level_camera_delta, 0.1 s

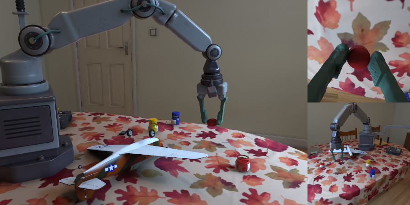R 191 254 778, 7 100 5, -88 4 47, 30. Camera 1115, 0 25 97, 100 0 0

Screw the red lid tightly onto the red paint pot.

R509499463492449496470
